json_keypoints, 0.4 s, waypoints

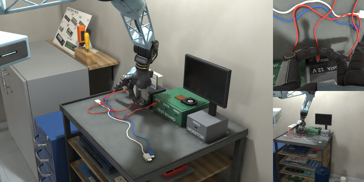R 343 646 38, -21 4 -98, -88 42 21, 0, tips 0 -12 158, 30 123 158, 0 7 160, -30 126 155. Base. Camera 1010 -476 676, -46 79 -41, 86 51 0
{"arm": {"points": [368.4, 641.9, 155.7, 352.1, 642.2, 36.4, 334.4, 650.6, 40.5], "thumb": [0.0, -11.9, 157.7], "index": [30.3, 123.2, 158.4], "middle": [0.0, 7.5, 160.3], "ring": [-30.3, 126.3, 155.4]}, "base": [0.0, 0.0, 0.000]}

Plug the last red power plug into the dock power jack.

{"arm": {"points": [370.6, 645.7, 156.4, 354.6, 646.2, 37.1, 337.0, 654.7, 41.2], "thumb": [0.0, -2.0, 151.6], "index": [30.3, 125.9, 155.9], "middle": [0.0, -7.0, 150.6], "ring": [-30.3, 125.9, 155.8]}, "base": [0.0, 0.0, 0.001]}
